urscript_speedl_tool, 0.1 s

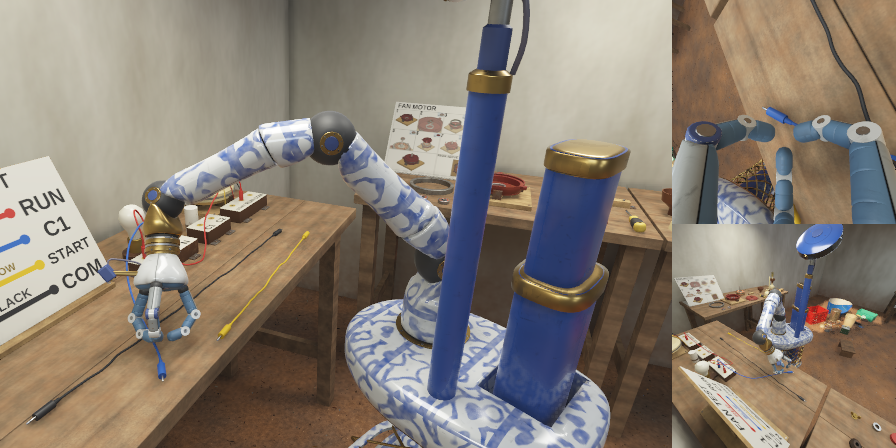R -284 502 651, 9 80 -59, -11 60 79, 22, tips 0 -19 133, 16 10 133, -17 10 133. Base. Camera 542, 1 39 92, 100 -3 0

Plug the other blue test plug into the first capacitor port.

speedl(in_tool([0.009, 0.001, 0.044, 0.00, -0.35, -0.46]), a=5)
rq_move(215)
set_thumb([0.000, 0.000, 0.000])
set_index([0.000, 0.000, 0.000])
set_middle([0.000, 0.000, 0.000])
set_base([0.000, 0.000, 0.00])
